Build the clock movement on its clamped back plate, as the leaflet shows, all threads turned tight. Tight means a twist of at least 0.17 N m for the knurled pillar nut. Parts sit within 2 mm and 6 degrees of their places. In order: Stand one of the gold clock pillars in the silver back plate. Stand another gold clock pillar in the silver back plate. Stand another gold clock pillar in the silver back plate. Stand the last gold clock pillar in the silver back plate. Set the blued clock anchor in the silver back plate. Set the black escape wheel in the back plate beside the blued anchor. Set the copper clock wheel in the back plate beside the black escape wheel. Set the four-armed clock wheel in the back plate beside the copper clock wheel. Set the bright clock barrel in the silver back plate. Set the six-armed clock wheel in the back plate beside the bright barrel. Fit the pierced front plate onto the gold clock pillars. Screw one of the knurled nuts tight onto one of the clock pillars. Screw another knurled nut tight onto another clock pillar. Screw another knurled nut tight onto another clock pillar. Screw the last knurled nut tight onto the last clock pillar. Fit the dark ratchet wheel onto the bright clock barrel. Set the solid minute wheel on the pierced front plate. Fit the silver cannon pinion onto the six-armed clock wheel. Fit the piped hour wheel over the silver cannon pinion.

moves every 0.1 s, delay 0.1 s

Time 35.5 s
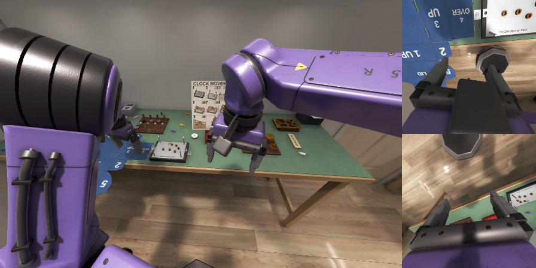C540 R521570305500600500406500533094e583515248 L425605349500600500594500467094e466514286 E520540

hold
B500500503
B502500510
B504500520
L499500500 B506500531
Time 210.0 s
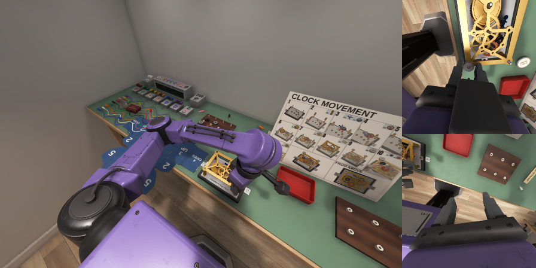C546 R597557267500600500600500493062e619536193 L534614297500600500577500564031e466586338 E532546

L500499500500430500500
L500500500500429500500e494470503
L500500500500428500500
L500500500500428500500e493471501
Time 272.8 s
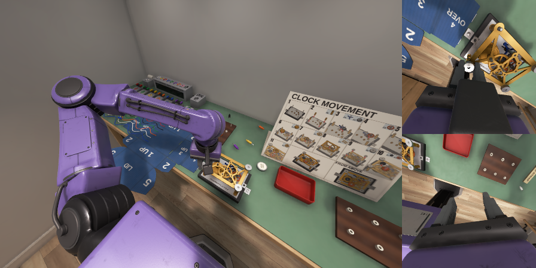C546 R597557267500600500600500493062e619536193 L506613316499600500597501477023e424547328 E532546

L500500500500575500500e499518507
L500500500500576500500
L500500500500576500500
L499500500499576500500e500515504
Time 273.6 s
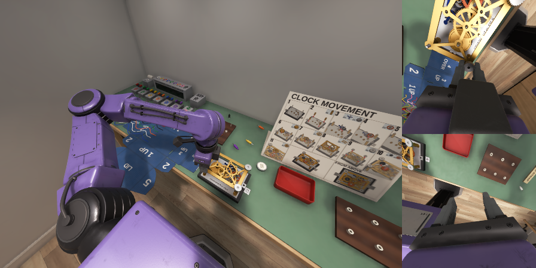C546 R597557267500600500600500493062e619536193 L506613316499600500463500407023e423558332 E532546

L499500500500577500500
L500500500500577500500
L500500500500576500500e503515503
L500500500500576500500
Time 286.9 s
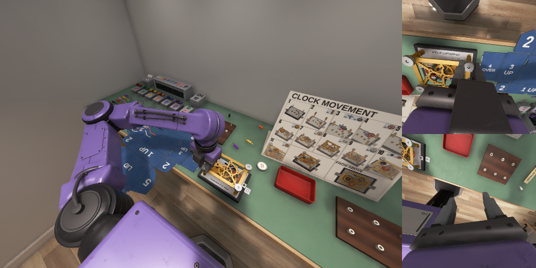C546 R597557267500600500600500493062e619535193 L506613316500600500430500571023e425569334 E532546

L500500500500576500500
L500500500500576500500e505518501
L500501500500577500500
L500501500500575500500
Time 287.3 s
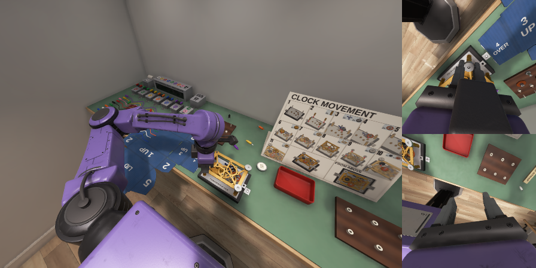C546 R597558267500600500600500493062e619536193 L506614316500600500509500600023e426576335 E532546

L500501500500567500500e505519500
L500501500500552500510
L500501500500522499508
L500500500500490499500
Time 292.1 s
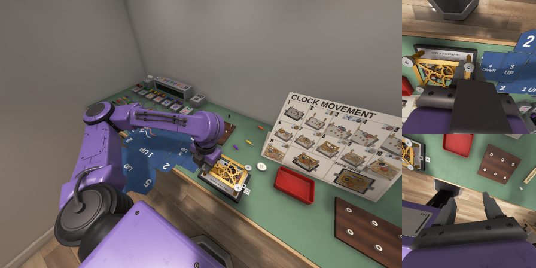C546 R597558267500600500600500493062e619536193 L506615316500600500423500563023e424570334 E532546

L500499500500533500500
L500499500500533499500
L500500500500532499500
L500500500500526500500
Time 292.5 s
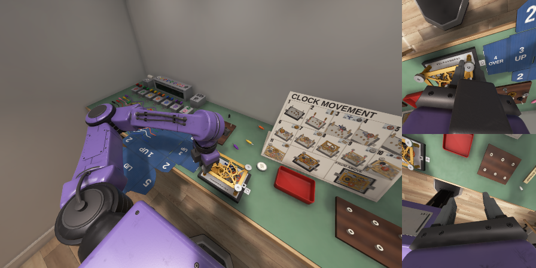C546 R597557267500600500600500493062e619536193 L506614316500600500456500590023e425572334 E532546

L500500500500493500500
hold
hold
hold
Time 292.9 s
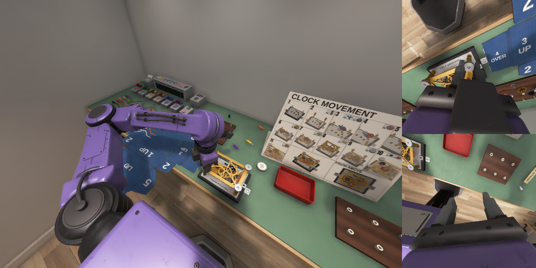C546 R597557267500600500600500493062e619536193 L506614316500600500463500593023e425572334 E532546

hold
L500500500500504500500
L500500500500509500500
L500500500500510500500
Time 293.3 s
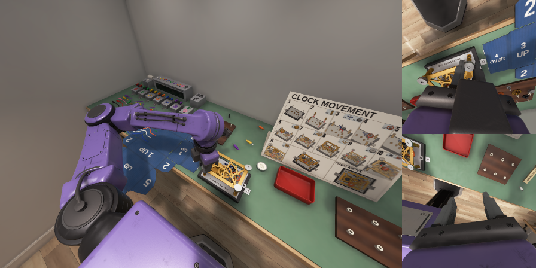C546 R597557267500600500600500493062e619536193 L506614316500600500459500591023e425571334 E532546

hold
hold
hold
hold
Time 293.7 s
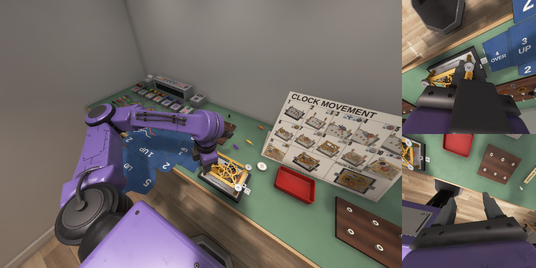C546 R597557267500600500600500493062e619536193 L506614316500600500467500594023e425572334 E532546

L499500500500501500510
L499499500500501500507
Le501503500
hold
hold
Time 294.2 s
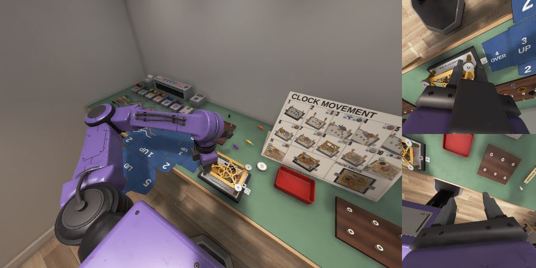C546 R597557267500600500600500493062e619536193 L506614316501600500467500595030e425572334 E532546

hold
L500498500
L500495500
L500490500
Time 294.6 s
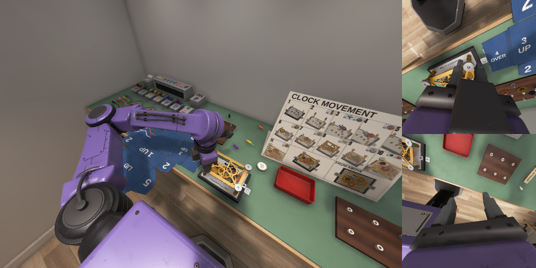C546 R597557267500600500600500493062e619536193 L506614316500600500468500595030e425572334 E532546

L500484501
L500480505500499500500
L500478513500497500500
L499480524500495500500
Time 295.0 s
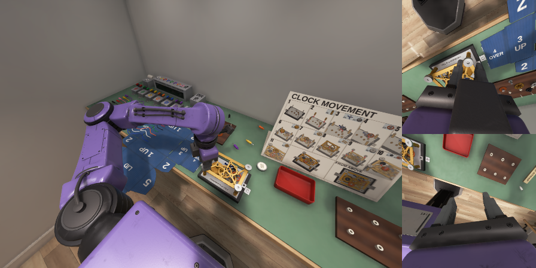C546 R597557267500600500600500493062e619536193 L506608317501600500467500594030e425570334 E532546

L498484535500493500500
L497491548500490500500
L497499560500487500500e497507499
L497507569500485501500
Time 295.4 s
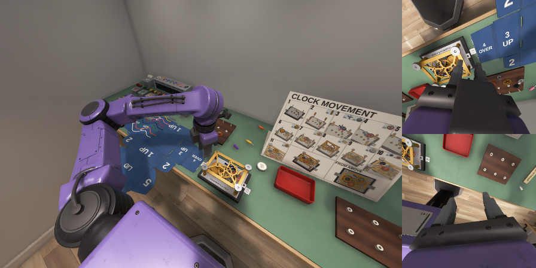C546 R597557267500600500600500493062e619536193 L505603327501600500460500592030e423567333 E532546

L496513575500484501500
L496516578501484500503
L496518578501484500500
L496520578501484500500
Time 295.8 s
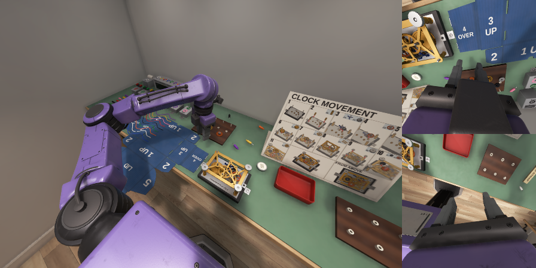C546 R597557267500600500600500493062e619536193 L504606350500600499445501584032e424570334 E532546

Re500500499 L496523577501484500500e521513508
L496524574501484500500e524513508
L496526569501485500500e527513508
L497525560501487500500e528512507
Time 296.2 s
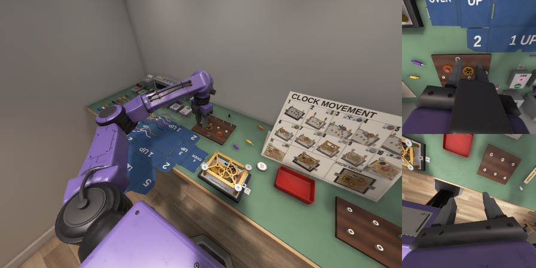C546 R597557267500600500600500493062e619536193 L502614379500600499429501570033e430574336 E532546

L497523550502490500500
L498518537502492500500
L499514526
L500509515501497500500
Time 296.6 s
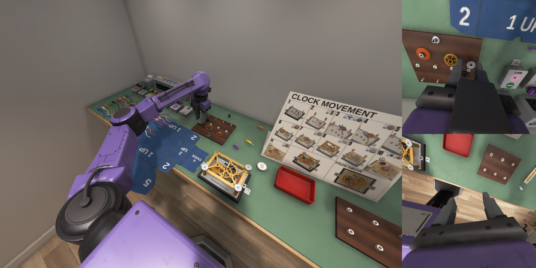C546 R597557267500600500600500493062e619536193 L501621395500600499421500561033e439577338 E532546

hold
hold
hold
hold
hold
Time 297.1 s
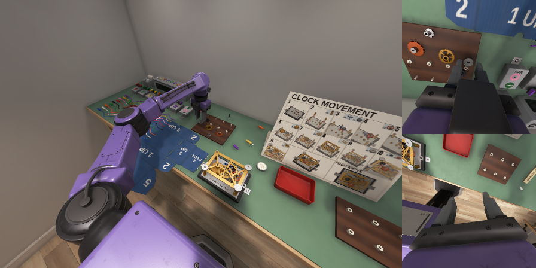C546 R597557267500600500600500493062e619536193 L501623397500600500420500560033e442578339 E532546

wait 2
L500501500500499500500
L501502500500498500500
L501504500
L501506500500498500500
L500509500500497500500
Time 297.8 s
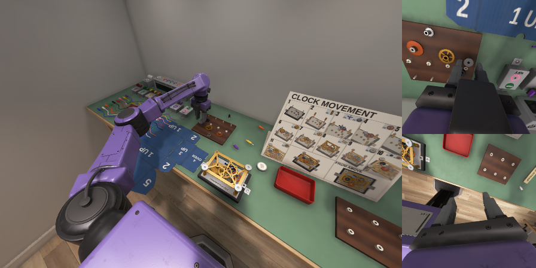C546 R597557267500600500600500493062e619536193 L501624397500600500419500559033e442578339 E532546

L500511500500497500500
L500511500
L500511500500498500500
L500508500
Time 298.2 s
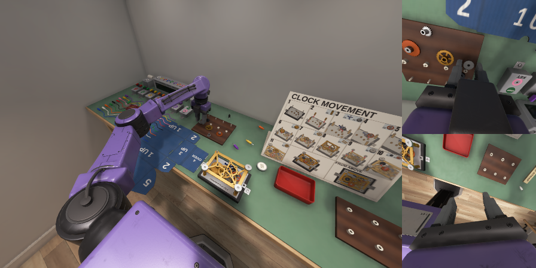C546 R597557267500600500600500493062e619536193 L501627398500600500418500557033e442579339 E532546

L500506500
hold
hold
hold
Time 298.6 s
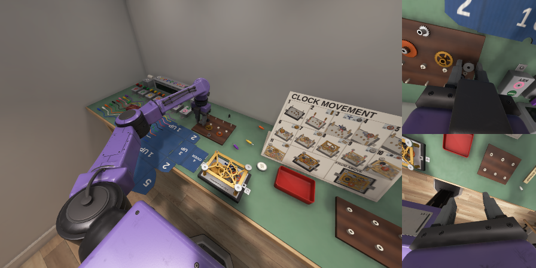C546 R597557267500600500600500493062e619536193 L501629398500600500417500556033e442580339 E532546

L500500499500500500467
hold
hold
hold
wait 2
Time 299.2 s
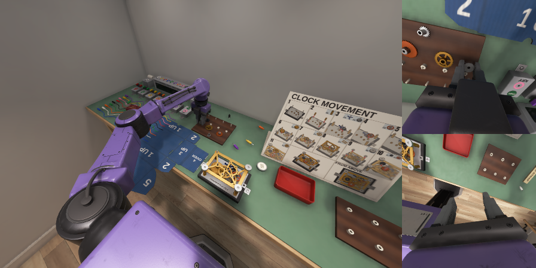C546 R597557267500600500600500493062e619536193 L501629397500600500417500556023e441580339 E532546

L500498500
L500495500
L500490500
L500485499500498500500
L501480496500492500500
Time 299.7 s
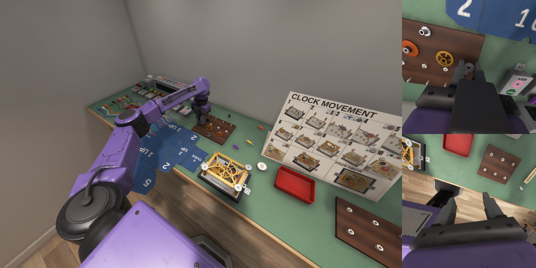C546 R597557267500600500600500493062e619536193 L501628397500600500417500555023e442579339 E532546

L503477492500485500500e498492500
L504474486500475500500e495490500
L506474481500466500500
L507476475500455500500
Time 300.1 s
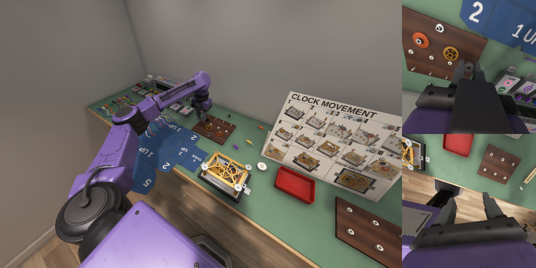C546 R597557267500600500600500493062e619536193 L502620394500600500408500538023e441576339 E532546

L508479470500447500500
L509482467500440500500e489481497
L510485465499437500500e491482497
L511488465499435500500e493483497
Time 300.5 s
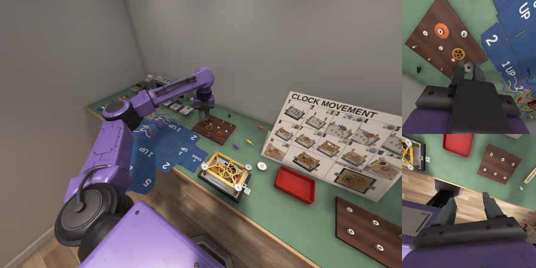C546 R597557267500600500600500493062e619535193 L505613385500600501402500479023e437570338 E532546

L511490464499434500500e492482496
L510492464499434500500e493483496
L510494464499434500500e494483496
L510496464500434500500e496483496
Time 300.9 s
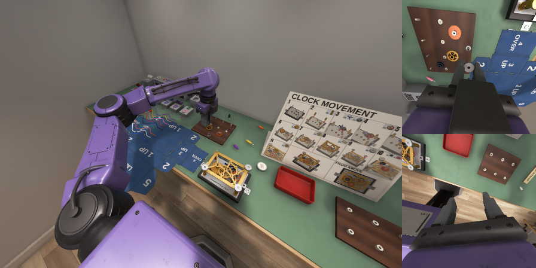C546 R597557267500600500600500493062e619536193 L509610373500600500443500418023e434564337 E532546

L511498464500434500500e497482496
L511500465500434500500e499482496
L510500465499434500500e500482496
L510501464499434500500e500481495
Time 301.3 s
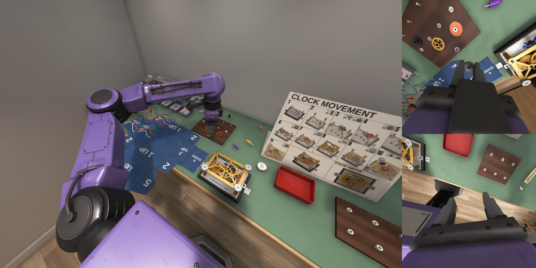C546 R597557267500600500600500493062e619536193 L512609361500600501515501401023e433559335 E532546

L510501464499434500500e502481495
L510501464500434500500e504480495
L510501465500434500500e504479494
L509501466500437500500e506479494
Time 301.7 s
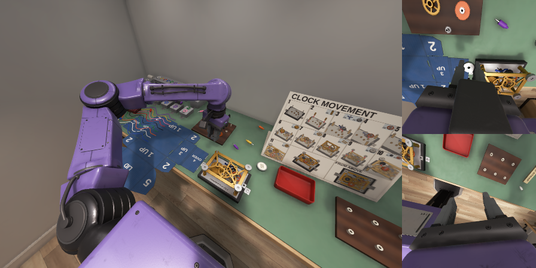C546 R597557267500600500600500493062e619536193 L515610351500600500573500432023e433552334 E532546

L507501468500442500500e505479493
L506500472500451500500e505480493
L504500477500460500500e504484494
L503500483500471500500
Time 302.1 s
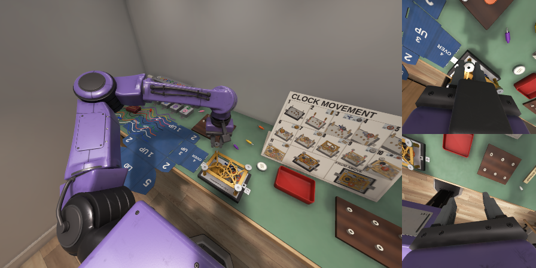C546 R597557267500600500600500493062e619536193 L518610340499600500600501493023e435545332 E532546

L502500488500481499500
L501500493500489499500
hold
hold
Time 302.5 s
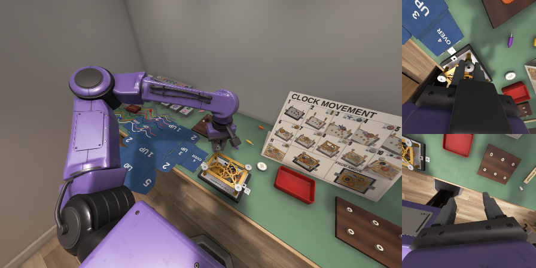C546 R597557267500600500600500493062e619536193 L519610335500600500598500521023e436542330 E532546

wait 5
L500501500
L500503500
L500505500499500501500
L500506500
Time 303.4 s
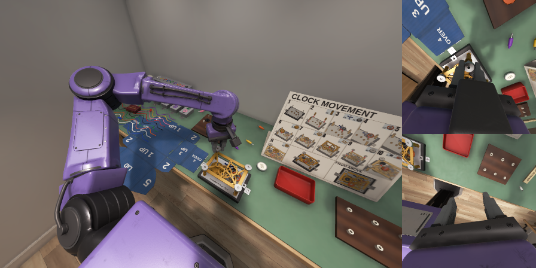C546 R597557267500600500600500493062e619536193 L519611335500600500598500522023e436542330 E532546

L500506500
L500507500
L500507500
L500506500
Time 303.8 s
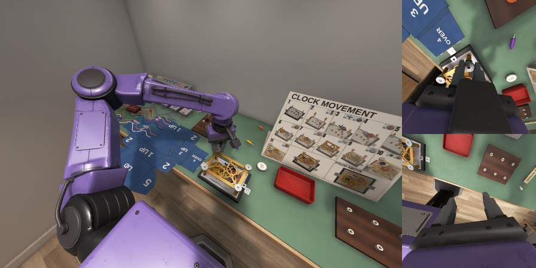C546 R597557267500600500600500493062e619536193 L519613335499600499598501522023e437542331 E532546

hold
L500500500
hold
hold
hold
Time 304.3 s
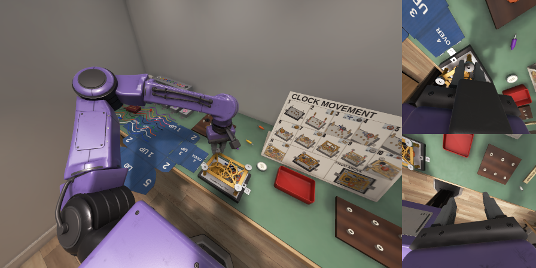C546 R597557267500600500600500493062e619536193 L519613335499600499598501522023e437543331 E532546

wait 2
L500501500500515499500
L500501500500531499500
L500501500500551499500e496516506
L500501500500564499500
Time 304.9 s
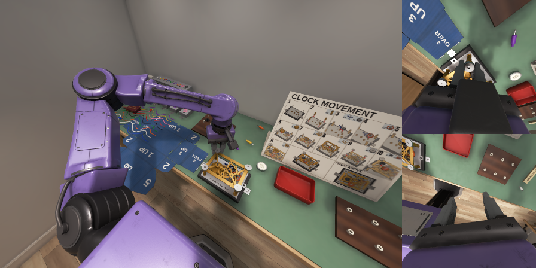C546 R597557267500600500600500493062e619536193 L519613335499600500600501508023e437543331 E532546

L500501500499572499500e495525509
L500501500499575499500
L500501500499576499500
L500501500499577499500e498521506
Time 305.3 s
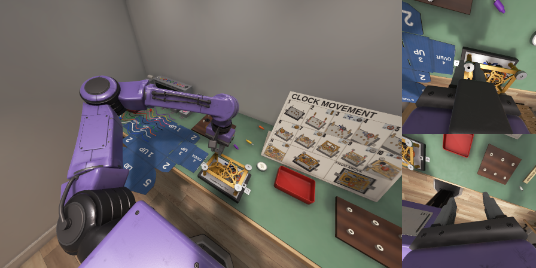C546 R597557267500600500600500493062e619536193 L519613335499600500578500437023e436550334 E532546

L500501500499577499500
L500501500499577499500e500524506
L500501500499576499500
L500501501499576499500
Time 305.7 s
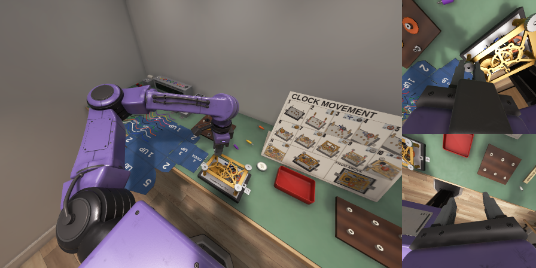C546 R597557267500600500600500493062e619536193 L519613335499600500501500400023e435556336 E532546

L500501501499576500500e501520504
L500501501499577500500
L500501501500577500500
L500501501500576500500e503519503
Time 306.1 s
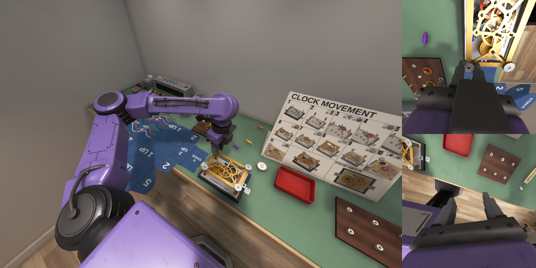C546 R597557267500600500600500493062e619536193 L519613335499600499424499436023e435563337 E532546

L500501501500576500500
L500501501500576500500e504523503
L500501501500577500500
L500501500500577500500
